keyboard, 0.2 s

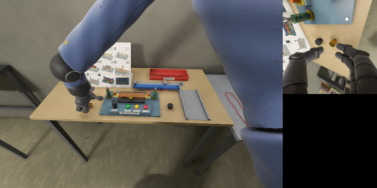R -300 501 469, -28 83 49, -22 44 -87, 37, tips 0 -30 176, 15 29 179, -15 29 178. Base. Head -4 43. Camera 572, 0 69 72, 100 0 0

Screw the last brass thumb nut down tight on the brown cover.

> r1 w5 k2 q14 l6
